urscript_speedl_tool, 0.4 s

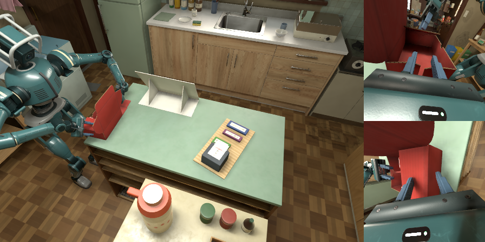R -568 1000 848, 46 74 49, -1 56 -83, 57. L -510 1011 1052, -37 14 -92, -93 1 38, 36. Base. Camera 1945, 0 74 67, 100 1 0

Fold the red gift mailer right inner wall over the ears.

speedl(in_tool([-0.012, 0.006, 0.028, -0.70, 0.05, -0.04]), a=5) # right
rq_move(131) # right
speedl(in_tool([0.000, 0.000, 0.000, 0.00, 0.00, 0.00]), a=5) # left
rq_move(169) # left
set_base([0.000, 0.000, 0.000])
